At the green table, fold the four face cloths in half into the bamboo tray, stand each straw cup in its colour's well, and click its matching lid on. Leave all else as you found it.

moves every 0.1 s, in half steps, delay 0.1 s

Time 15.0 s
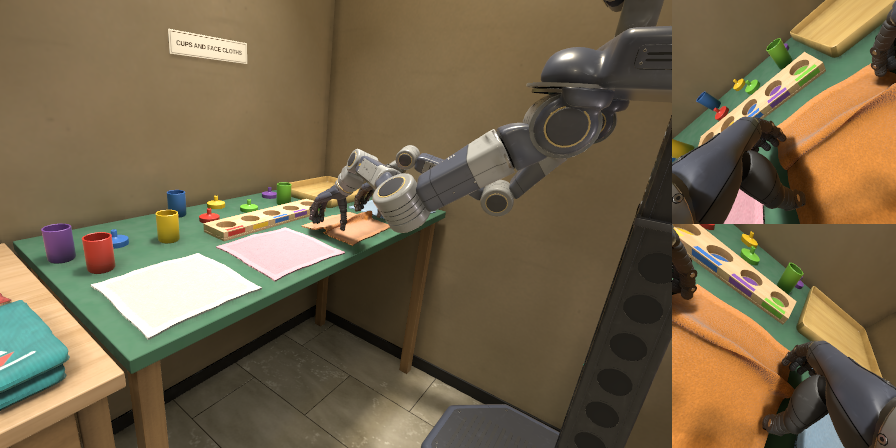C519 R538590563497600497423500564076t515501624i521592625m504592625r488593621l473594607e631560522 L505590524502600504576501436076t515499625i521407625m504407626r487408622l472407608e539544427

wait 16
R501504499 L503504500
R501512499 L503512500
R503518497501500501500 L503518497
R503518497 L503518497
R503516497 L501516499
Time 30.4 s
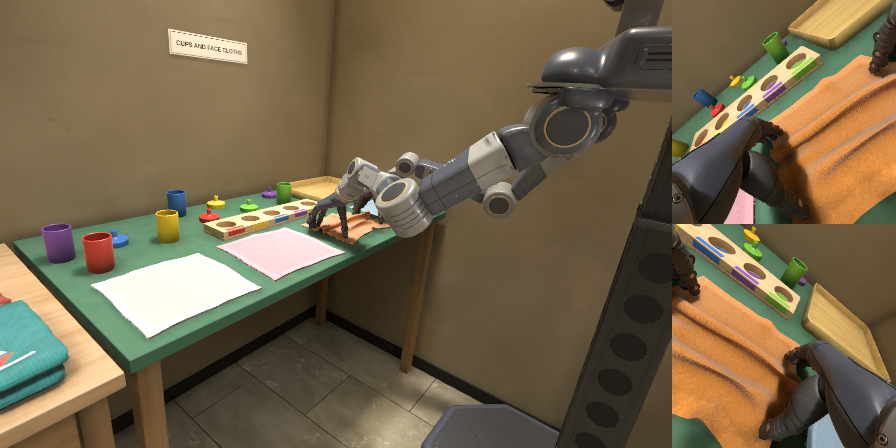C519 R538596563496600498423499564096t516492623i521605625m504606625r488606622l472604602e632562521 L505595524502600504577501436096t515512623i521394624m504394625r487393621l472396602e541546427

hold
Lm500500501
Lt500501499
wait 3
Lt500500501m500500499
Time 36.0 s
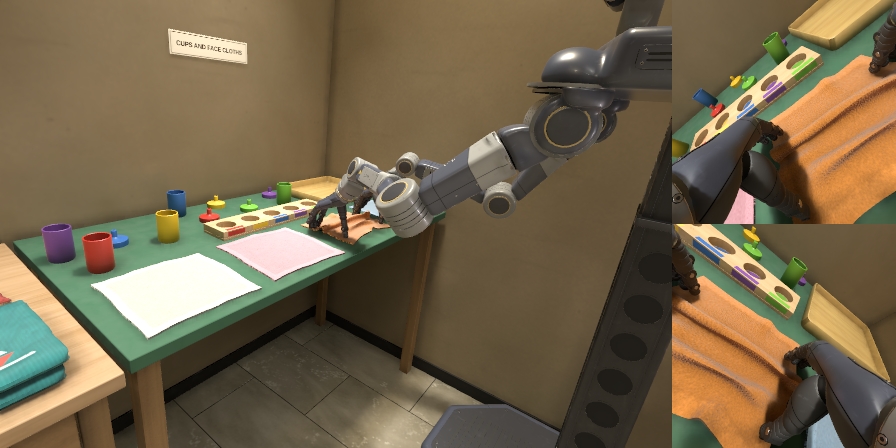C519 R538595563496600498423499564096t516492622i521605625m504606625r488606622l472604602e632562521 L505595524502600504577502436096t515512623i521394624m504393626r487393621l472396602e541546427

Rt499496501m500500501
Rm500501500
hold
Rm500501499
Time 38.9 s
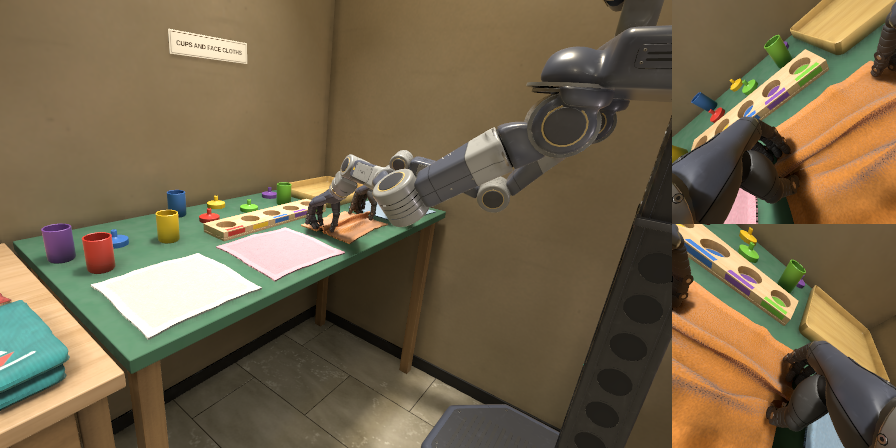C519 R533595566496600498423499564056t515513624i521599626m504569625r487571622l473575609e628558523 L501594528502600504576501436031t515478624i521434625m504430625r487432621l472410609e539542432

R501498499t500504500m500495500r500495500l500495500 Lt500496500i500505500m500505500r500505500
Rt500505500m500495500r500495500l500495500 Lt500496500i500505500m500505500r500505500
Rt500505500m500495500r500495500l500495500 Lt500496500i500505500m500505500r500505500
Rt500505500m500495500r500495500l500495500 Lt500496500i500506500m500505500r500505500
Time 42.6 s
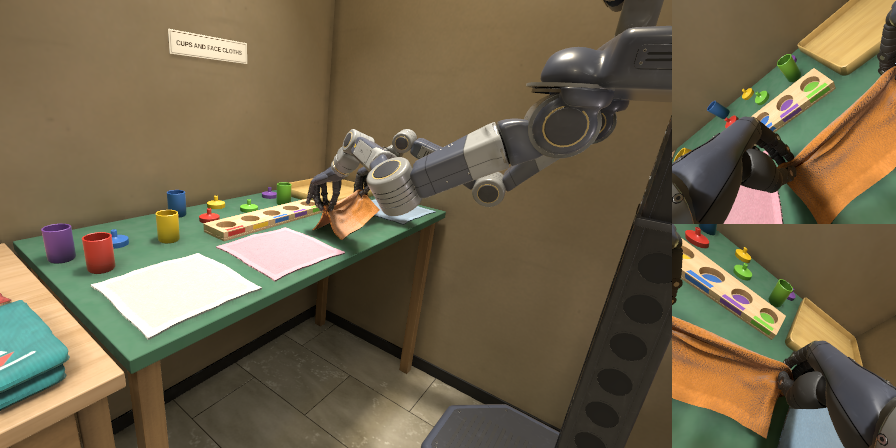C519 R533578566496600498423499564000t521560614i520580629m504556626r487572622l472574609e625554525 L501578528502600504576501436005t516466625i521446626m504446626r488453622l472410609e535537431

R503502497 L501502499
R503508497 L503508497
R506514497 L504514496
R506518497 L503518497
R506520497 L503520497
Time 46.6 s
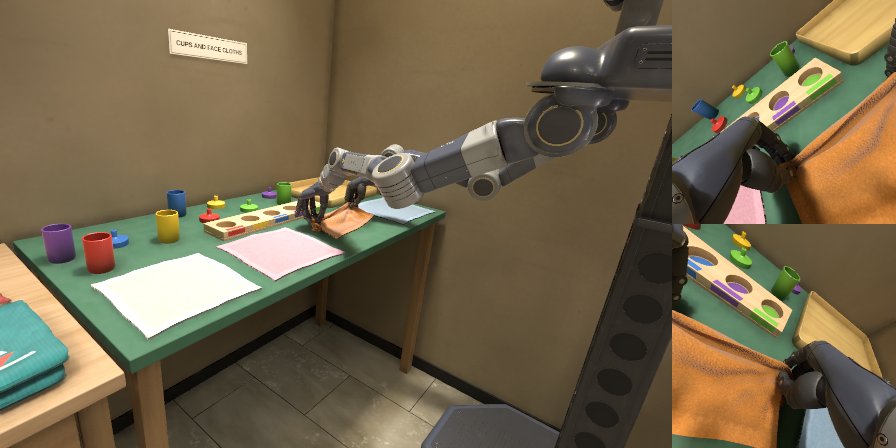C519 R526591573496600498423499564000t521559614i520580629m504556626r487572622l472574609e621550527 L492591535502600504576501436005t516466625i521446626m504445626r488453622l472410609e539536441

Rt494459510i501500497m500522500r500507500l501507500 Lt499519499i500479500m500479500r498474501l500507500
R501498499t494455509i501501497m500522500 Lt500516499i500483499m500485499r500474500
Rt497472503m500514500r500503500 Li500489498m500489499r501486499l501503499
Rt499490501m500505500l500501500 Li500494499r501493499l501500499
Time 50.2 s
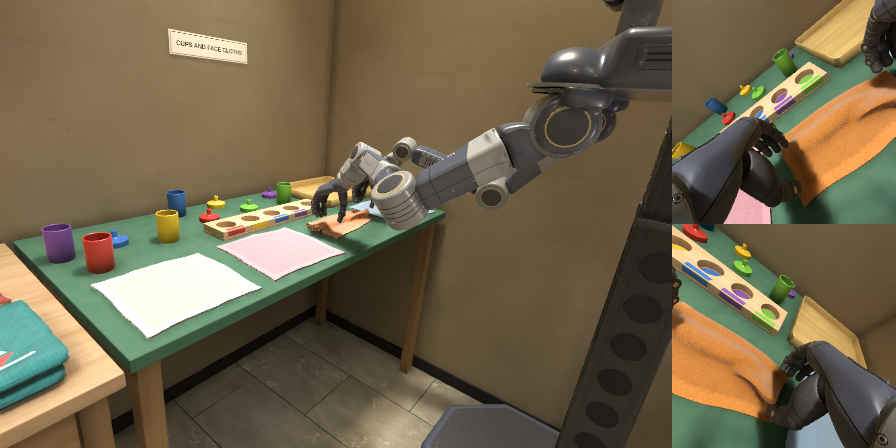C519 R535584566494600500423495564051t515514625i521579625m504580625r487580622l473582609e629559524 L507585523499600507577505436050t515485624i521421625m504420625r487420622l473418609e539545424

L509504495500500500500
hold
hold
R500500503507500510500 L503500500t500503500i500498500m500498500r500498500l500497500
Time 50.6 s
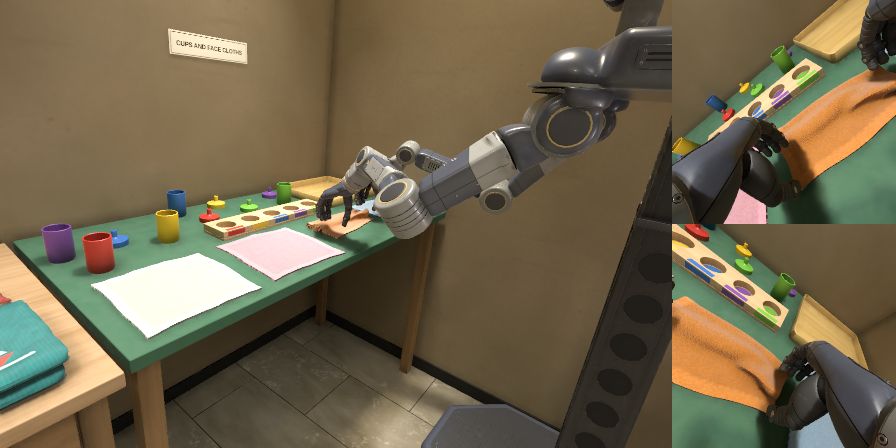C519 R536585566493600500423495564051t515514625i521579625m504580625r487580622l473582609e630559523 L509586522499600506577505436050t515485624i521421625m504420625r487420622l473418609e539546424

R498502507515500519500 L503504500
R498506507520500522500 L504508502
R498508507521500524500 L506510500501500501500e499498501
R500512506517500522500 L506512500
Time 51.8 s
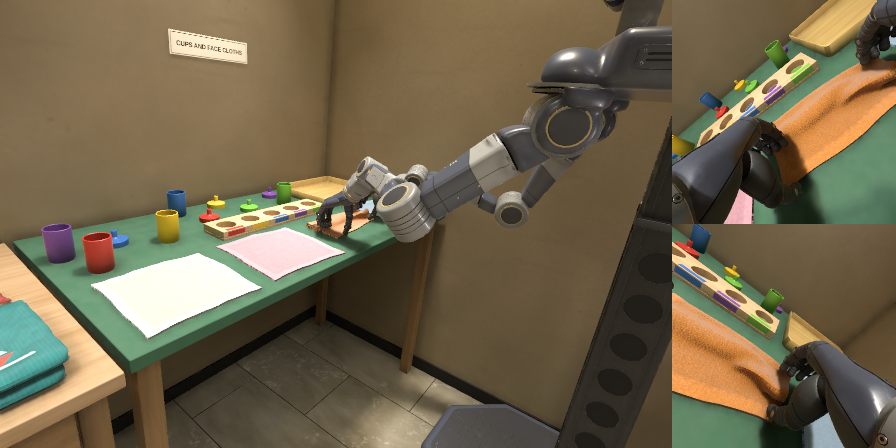C519 R534593568471594518428466560050t515514624i521579625m504580625r487580622l473582609e640567516 L510593523498600507577506436054t515488624i521419625m504419625r487418622l473415609e541547424

hold
R509502495
R515502489
R519502485499500499500
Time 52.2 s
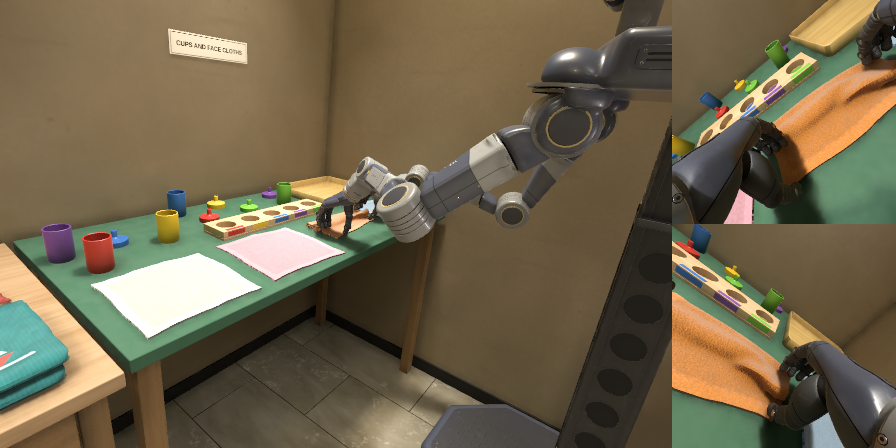C519 R535593567471594518428466560048t515517624i521579625m504580625r487580622l473582609e642568515 L509593523498600507577506436054t515488624i521419625m504419625r487418622l473415609e541547424

R519500483496500496500
R518502484495500494500t499495500
R516502485493500493500
R515504489491500490500t500495500
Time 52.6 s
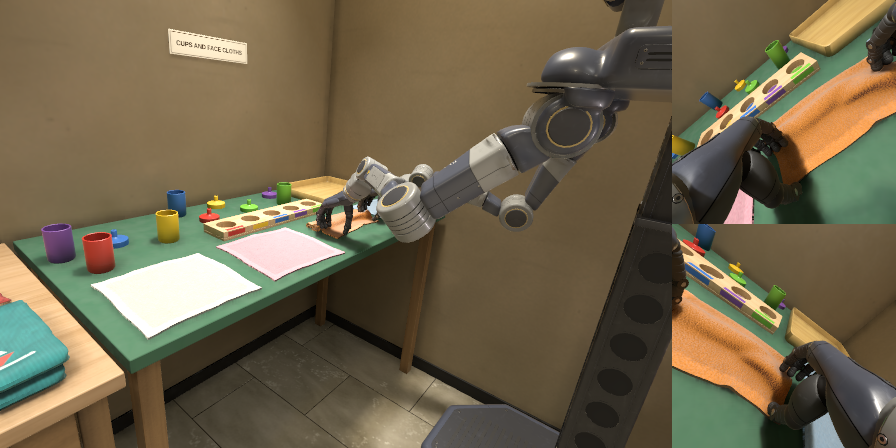C519 R539593564475596515427472562047t515517624i521579625m504580625r487580622l473582609e643569514 L509593523498600507577506436054t515488624i521419625m504419625r487418622l473415609e541547424

R510504493489500485500t500494500
R507504496488500484500t500494500
R506504495489500488500t499493500
R504502496493500493500
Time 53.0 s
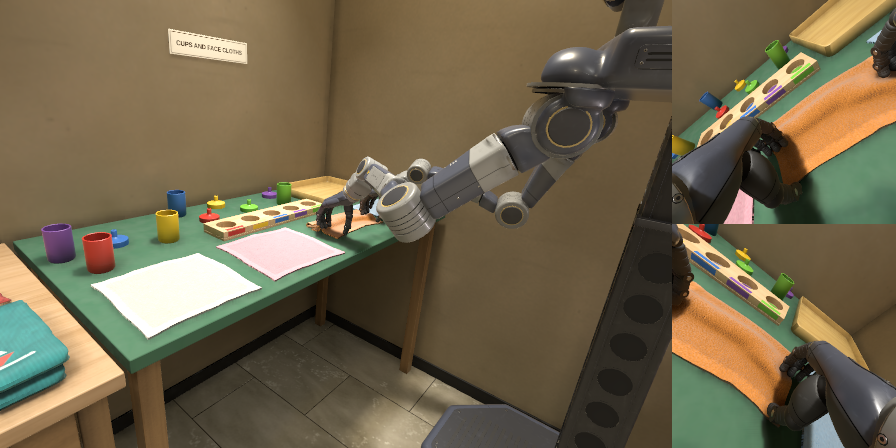C519 R541594563485599507424484564049t515515624i521579625m504580625r487580622l473582609e640567517 L509593523498600507577506436054t515488624i521419625m504419625r487418622l473415609e541547424

Rt499494501
hold
hold
R503502500499500499500 L504502499
R504504499496500496500t500496500 L504506499
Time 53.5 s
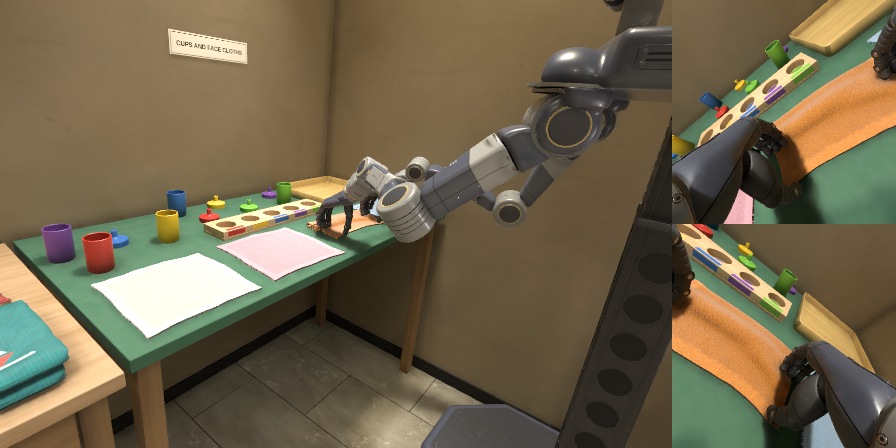C519 R541594562487599505424487564051t515514625i521579625m504580625r487580622l473582609e639567517 L509593523498600507577506436054t515488624i521419625m504419625r487418622l473415609e541548424

R504504496493500493500 L504508496
R504504496492500491500 L504508496
R504504496493500493500 L504506496
R504504496495500494500i500500501 L504506496
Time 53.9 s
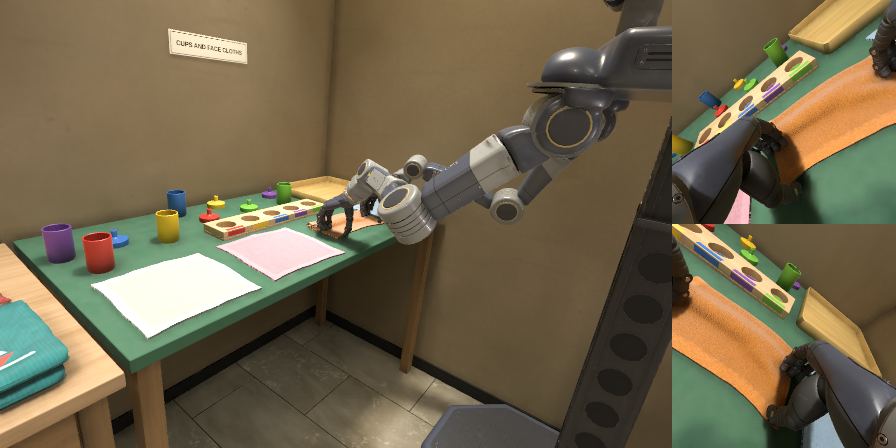C519 R541595562492600500424494564052t515513625i521580625m504580625r487580622l473582609e637565519 L510595523498600507577506436054t515488624i521419625m504419625r487418622l473415609e542549423

R503504497496500496500t500503500i500499501r500495500l500495500
Rt500509499i500496500m500497500
Rt501515498i500493499m500496499
Rt501513498i500492499m500495499r500498500l500498500
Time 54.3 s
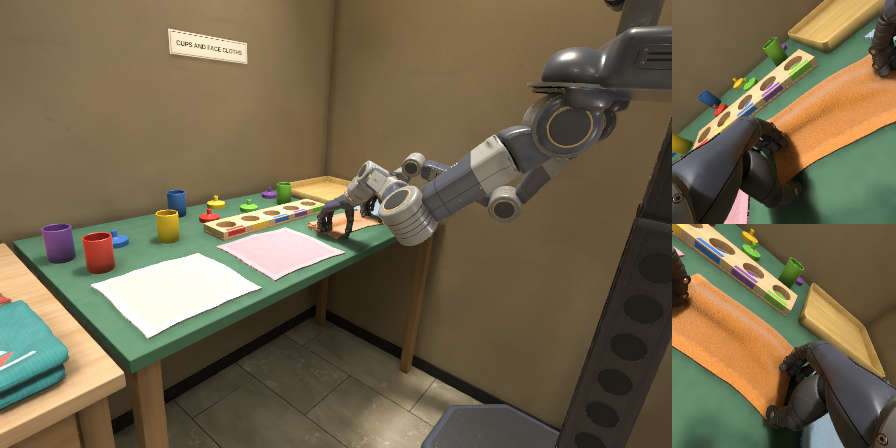C519 R542595562495600499423497564047t515517624i521579626m504580625r487575622l473577609e636564519 L510596522498600507577506436054t515488624i521419625m504418625r487418622l473415609e542549423

R503504497t500506500m500495500r500497500l500497500
Rt500500501m500495500r500496500l500496500 Lt500501501m500500501
Rr500495500l500496500
Rt500498500m500496500r500496500l500496500
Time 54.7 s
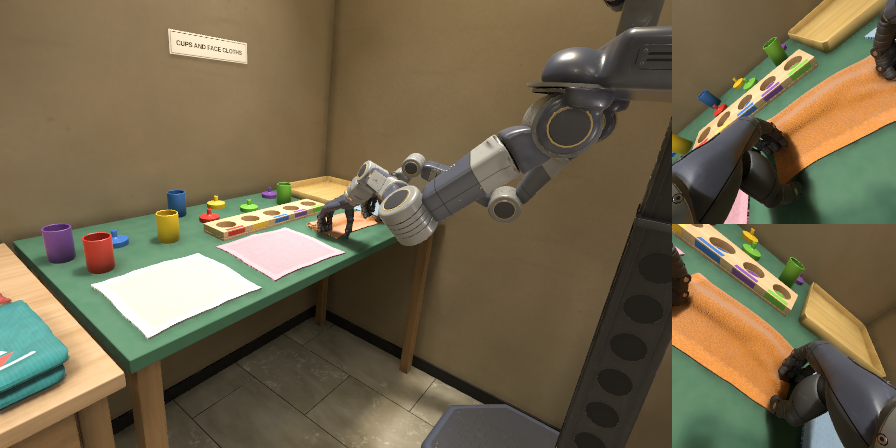C519 R542595562495600498423497564034t516526624i521572625m504577625r487572622l473574609e636564519 L510596522498600507577506436054t515488624i521419625m504418625r487418622l473415609e542549423

Rr500497500l500497500
Rt500505499i500496500m500496500 Lt500494500i500507501m500507500r500507500l500507500
Rt501518495i499489498m500493499l500499500 Lt500489499i500512500m500513499r500512500l500512500
Rt503531489i499482496m500489498r500499500l500499500 Li500512500m500513499r500512500l500512500
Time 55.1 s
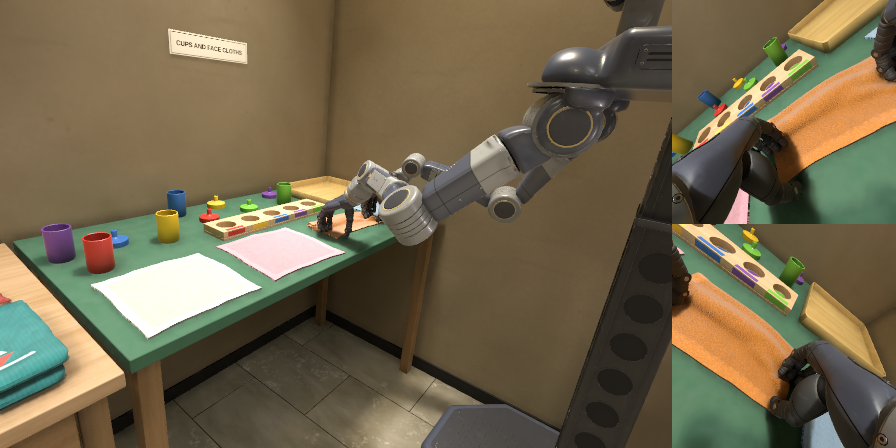C519 R542595562495600498423497564029t516527623i521570625m504573625r487568622l472570609e636564519 L510595522498600507577506436050t515487625i521422626m504421626r487422622l473420609e542549423

Rt503531486i499482494m500488497r500497500l500497500 Lt500488500i500512500m500513500r500512500l500512500
Rt503521490i500486496m501489498r500495500l500495500 Lt500490500i500505500m500506500r500505500l500505500
Rt503518492i500486496r500495500l500494500 Lt500495499m500502499r500505500l500506500
Rt502516493r500495500l500495500 Lt501482494i499513496m500509497r500507500l500507500
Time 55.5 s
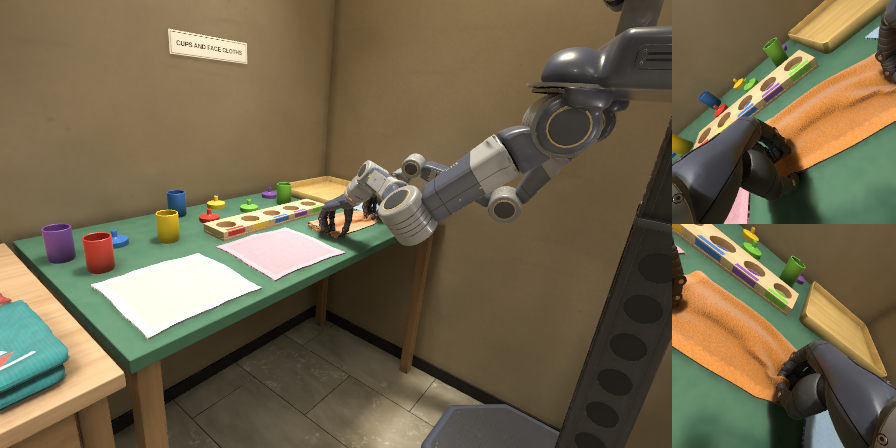C519 R542596562495600498423497564002t517545619i521561623m504562623r487564622l472566609e636564519 L510595522498600507577506436027t515474625i521433626m504431626r487434622l472432609e542549423

Rt501514494i499486496m500494499r500495500l500495500 Lt503469488i499521493m500513496
Rt500508497i499489497m500495499r500496500 Lt503468487i499520493m500512496
Rt500503500i499492499m500496500r500497500l500497500 Lt502482492i499513496m500507498r500502500l500502500
Rt499499501i500495499m500498500r500498500 Lt501487495i499512497r500503500l500503500
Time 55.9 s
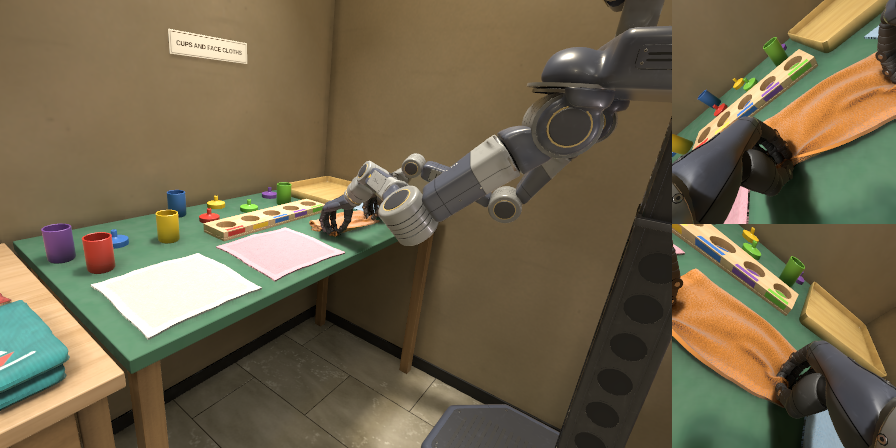C519 R542595562495600498423497564003t517544620i521561625m505561624r487558622l472560609e636564519 L510596522498600507577506436001t517458620i521442624m504441623r487441622l472439609e542549423

Rt499497502i500496499r500498500l500498500 Lt501493498i499509498m500502501r500503500l500503500
Rt499497501r500498500l500498500 Lt500497500i500507498r500504500l500504500
Rt500497502i500498500 Lt500500501i500506499r500504500l500504500
Rt500497501i500499500 Lt500502501i500505499
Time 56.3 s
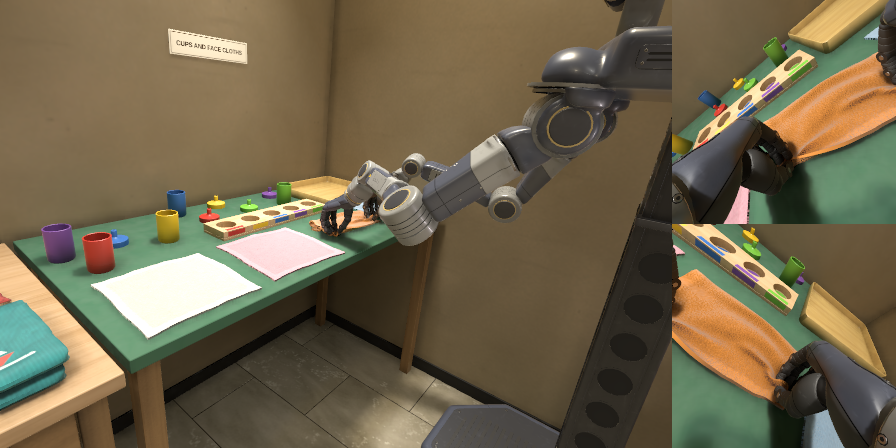C519 R542595562495600498423497564006t516539622i521560625m504561625r487556622l472558609e636564519 L510595522498600507577506436001t516459621i521443625m504443624r487445622l472443609e542549423

Rt500497501m500499500 Lt499502501i500503500m500500501r500502500
Rr500499500l501499500 Lt499502501l501501500
Lt499503501r500501500
Rt500498501 Lr500501500l500501500
Rt500506499i500496499m500497500 Lt500497500i500504499m500501500l500501500
R501498499t502517493i499490496m500494498 L503500497t501490497i499507498m500503499l500501500
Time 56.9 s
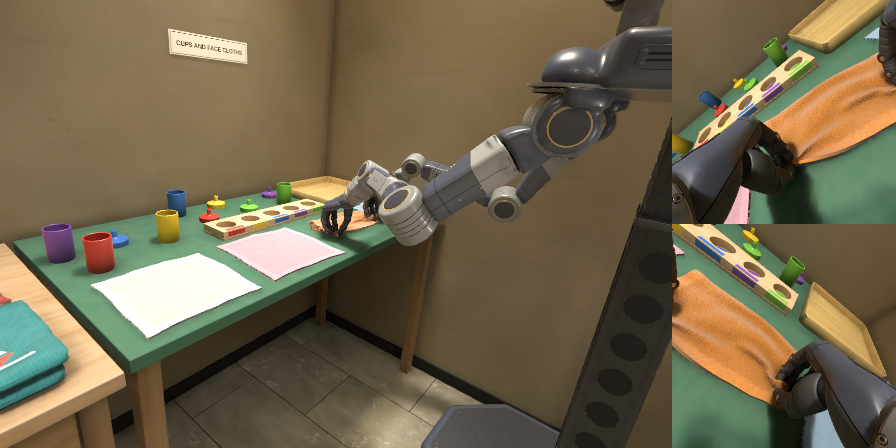C519 R542595562495600498423497564007t516537624i521559625m504560625r487555622l473557609e636564519 L510595522498600507577506436004t515463623i521446625m504444625r487448622l472446609e542549423

Rt503528486i499484493m500491496 Lt502484494i499510496m501505498r500501500
Rt503526487i499484494r500499500l500499500 Li499510496r500502500l500501500
Rt503524489i499485495 Lt501488496i499509497m500503499l500501500
R503498500t503523490i499486495m500494498 Lt501490497
Rt503522490i500486495r500499500l500499500 Lt501491497i499509497l500501500
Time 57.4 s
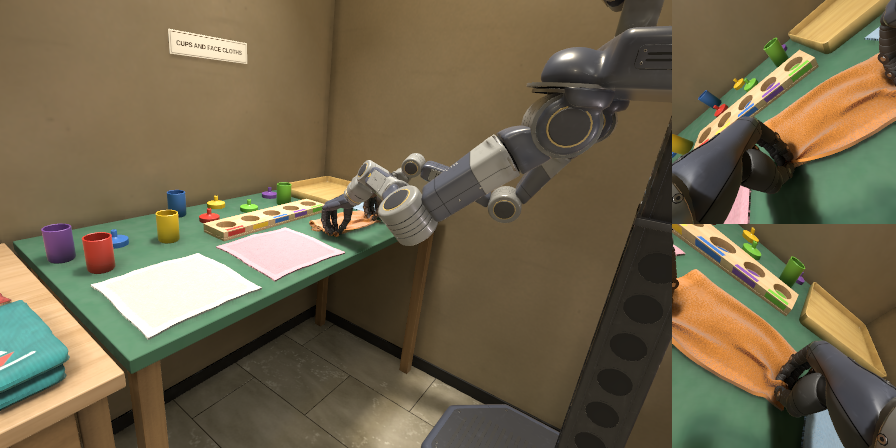C519 R542595562495600498423497564002t515540623i520558625m504557624r487554622l473556609e636564519 L510595522498600507577506436000t515461623i521445626m504445624r487450622l472448609e542549423

Rt503519492i500487496r500498500 Lt501493498i500508498m500503500r500501500l500501500
Rt502517493i500488496m500494498l500499500 Lt501496499i500507498m500502500l500501500
Rt502514495i500490497m500495499l500499500 Lt500497500i500506499l500501500
Rt501513496i500491497l500499500 Lt500498500i500505499r500501500l500502500
Rt501511497i500492498m501496499l500499500 Li500504499
Rt501509497i499493498r500499500l500499500 Lt500498500r500502500
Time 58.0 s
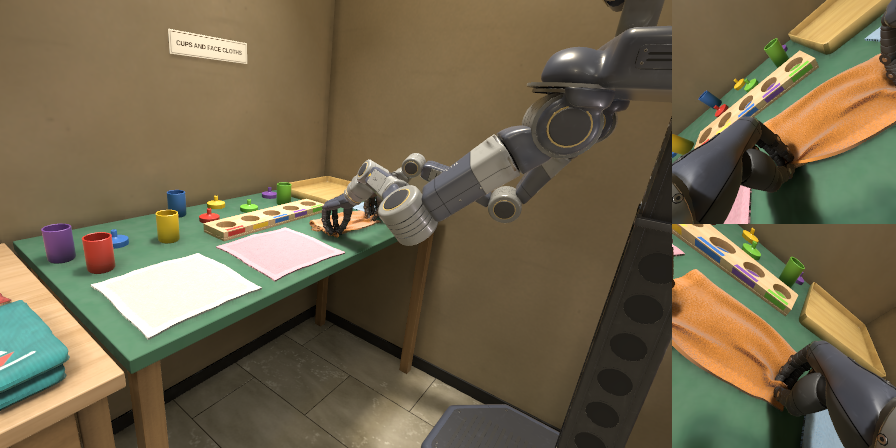C519 R542595562495600498423497564003t515539624i521557625m504557625r487552622l473554609e636564519 L510595522498600507577506436001t516462624i521447626m504446625r487452622l472450609e542549423

Rt500506498i499494498m500497499l500499500 Lt500499500m500501500
Rt500505498i500495498r500499500l500499500
Rt500504499i500496499m500498499
R501498499t500502499 L503502500
R500492500t500502500 L503496500t499500500
R500484500t500502500i500497499m500498500 L501488499
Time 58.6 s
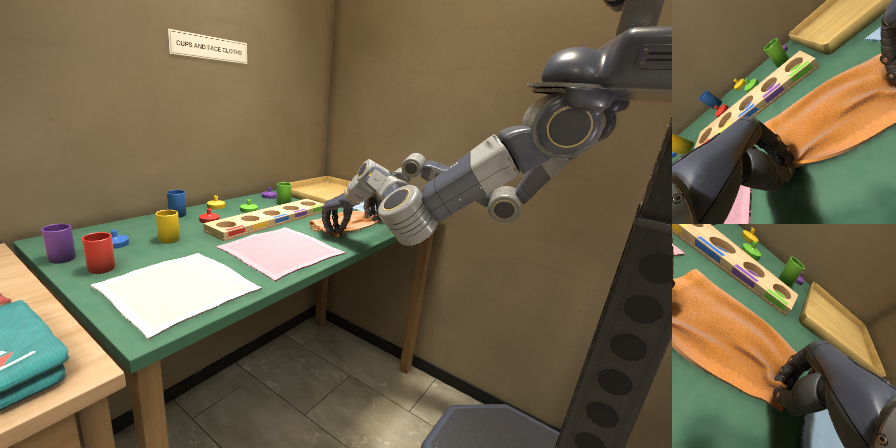C519 R542595562495600498423497564004t515538624i521557626m504557625r487551622l472553609e636564519 L510595522498600507577506436001t516462624i522446626m504446625r487453622l472451609e542549423

R500476500501500501500t500502500m500499500 L500478500
R499470501m500499500r500499500 L499470501
R500466503l500499500 L498466504
R500464503501500501500 L497464503i500494500m500497500r500492500l500492500
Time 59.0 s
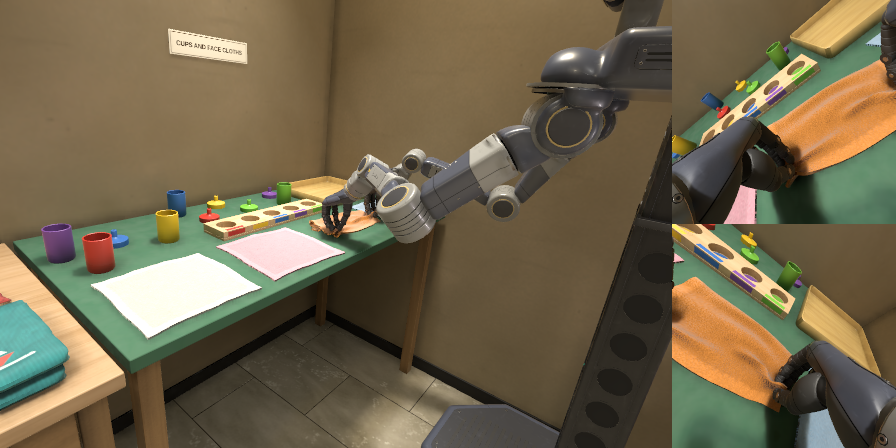C519 R541590562495600499424497564005t515537625i521557626m504556626r487550622l472553609e634563520 L510590523498600507577506436000t515463624i521450625m504447625r487453622l472451609e540547424

R500466503 L497464503e485478508
R499466501 L499466501r500492500
R499468501501500501500 L499466501l500496500
R499470501 L499470501
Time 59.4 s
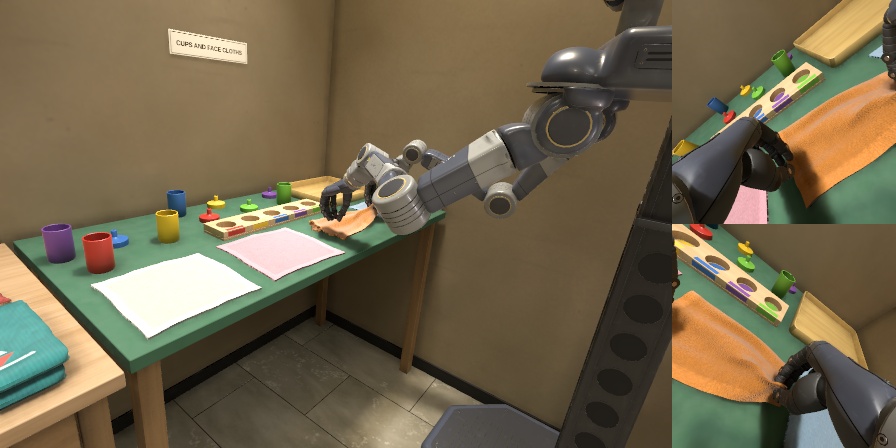C519 R541582563494600499424496564005t515537625i521557626m504556626r487550622l472552609e633561522 L509582523498600507577506436003t515462624i521444625m504444625r487445622l472443609e538543425

R501476501 L499474501
R501480501 L500480503499500499500
R500488500 L501488501
hold
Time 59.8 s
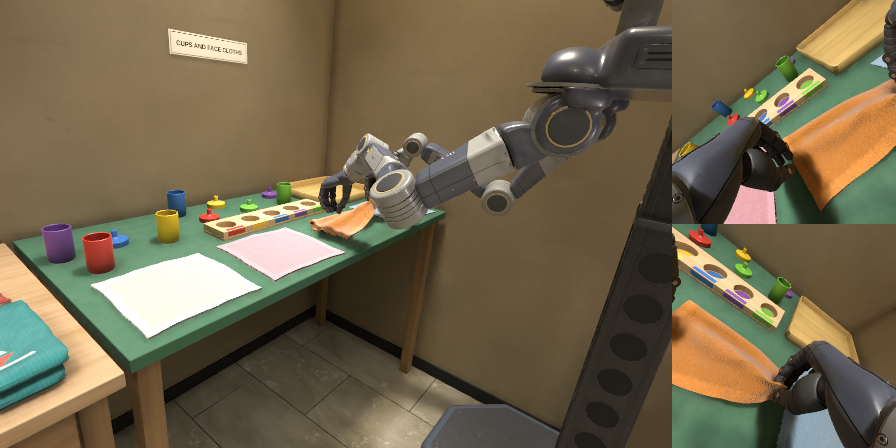C519 R540578563493600500424495564005t515537625i521557626m504556626r487550622l472552609e631560523 L508578524499600507577505436003t515462624i521444625m504444625r487444622l472441609e537541426

hold
hold
L504502499t500509500i500492500m500491500r500491500l500492500
R503498500 L507506499t500517500i500483500m501486500r501487499l500486500
Rt500502499 L508510500t500521500i500480500m500482500r501484500l500481500
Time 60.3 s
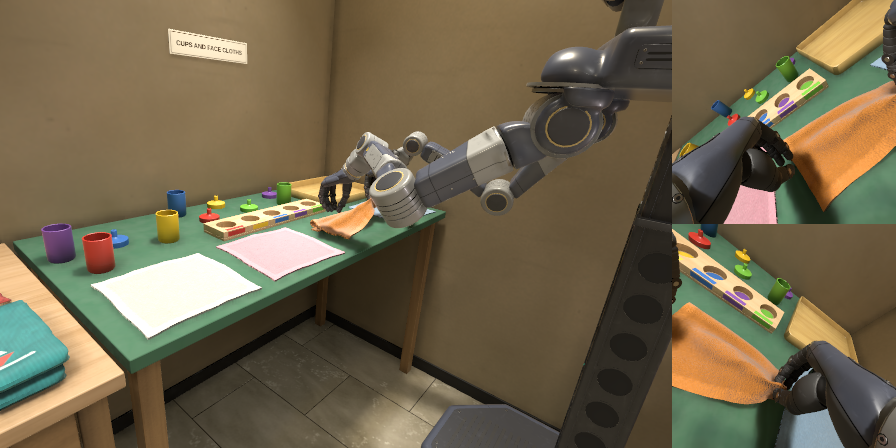C519 R540578563494600500424495564005t515537625i521557626m504556626r487550622l472552609e631560523 L509578524499600506577505436007t515464624i521442625m504442625r487442622l472439609e537541426

L508512500499498499500m500486500
L510514499m500491500r500490500l501492500
L510514499r499494500
L510516499500498500500
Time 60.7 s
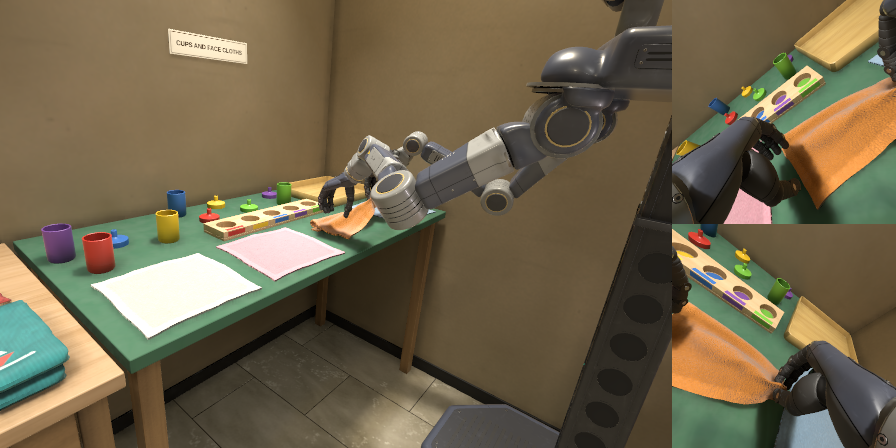C519 R540578563494600500424495564005t515537625i521556625m504556626r487550622l472552609e631560523 L510581524500600506577504437047t515484624i521422625m504422625r488423622l472420610e538543426

L510518499499498499500
L510518499499498499500
L508518500
L507520502500498500500
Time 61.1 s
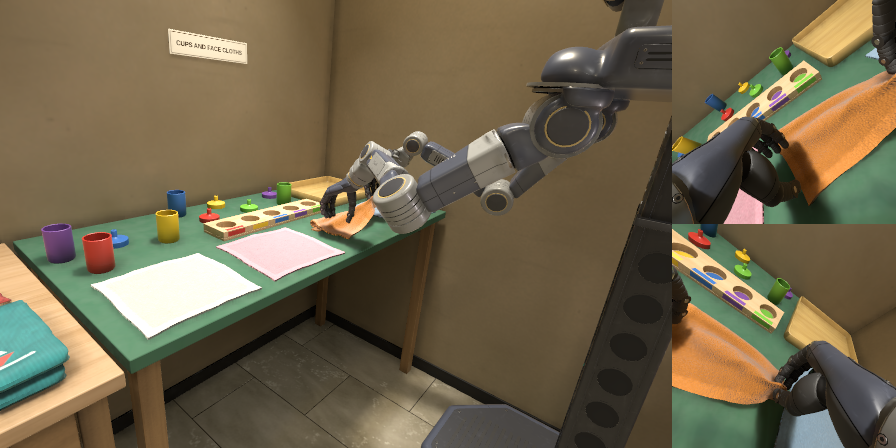C519 R540577563494600500424495564005t515536624i521556625m504556626r487550622l472552609e631560523 L512585524500600505578503438048t515485624i521422625m504421625r487421622l473419610e539544426

L506520500
L506518500500498500500
L506518500500496500500e501500504
L504518502
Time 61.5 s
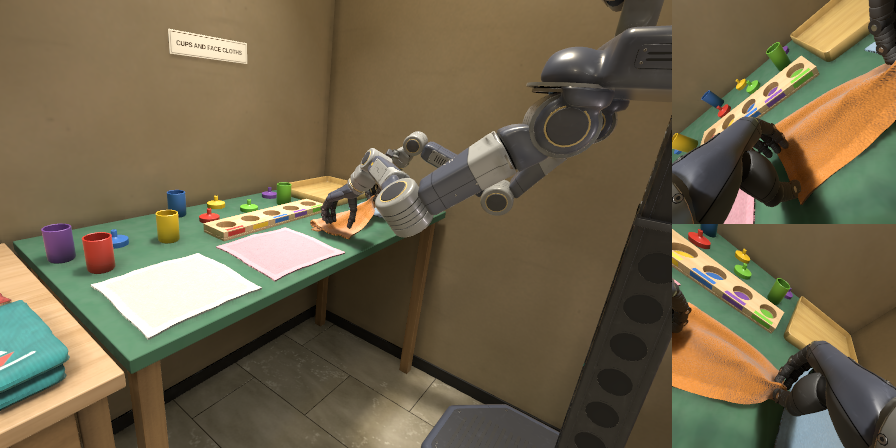C519 R540578563494600500424495564005t515536624i521556625m504556626r487550622l472552609e631560523 L513590525501600505579503439048t515485624i521422625m504421625r487421622l473419610e541546427

L503516500500498500500
L504516499
L501514499500498500500
L501512499500498500500
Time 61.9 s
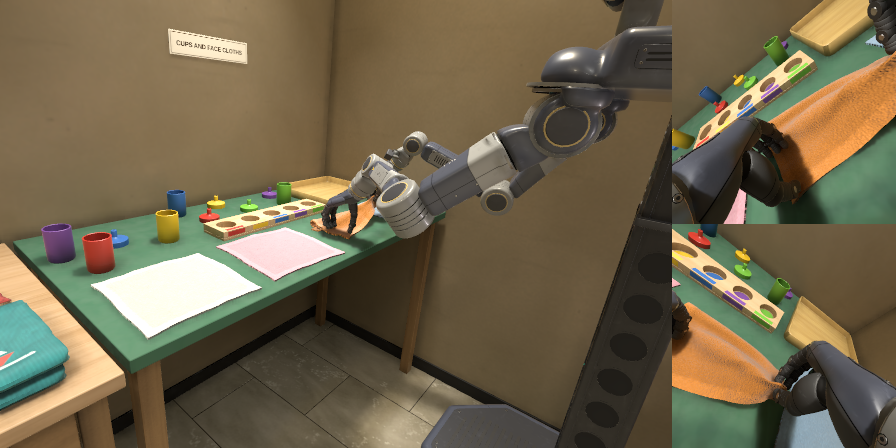C519 R540578563494600500424495564005t515536624i521556625m504556626r487550622l472552609e631560523 L513594525501600505580502440048t515485624i521422625m504421625r487421622l473419610e542547427

L503508500
L503504500
hold
hold
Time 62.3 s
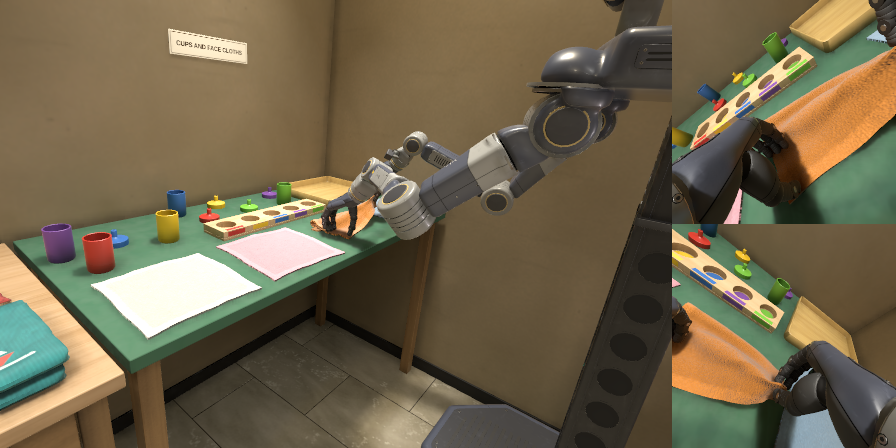C519 R540577563494600500424495564005t515536624i521556625m504556626r487550622l472552609e631560523 L513595525501600505581502441048t514485624i521422625m504421625r487421622l473419610e542547428

Lt501490500i500508500m500508500r500509500l500507500
Lt501487500i500512500m500512500r500512500l500510500
Lt501487500i500512500m500512500r500513500l500510500
Lt501494499i500503500m500502500r500504500
Lt502478494i499511497m500506498r500504500l500506500
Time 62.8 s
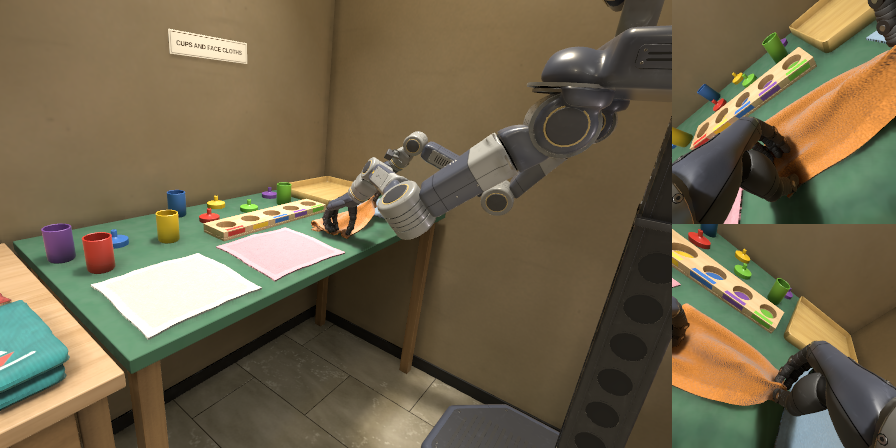C519 R540578563494600500424495564005t515536624i521556625m504556626r487550622l472552609e631560523 L514595525501600505581502441029t515476625i521432625m504431625r487433622l473428610e542547428

Lt504465486i499518494m500510496r500503500l500506500
Lt504465484i499519493m500511496
Lt502479490m500508498r500504500l500504499
Lt502485493i500512496m500505499r500504500l500503500
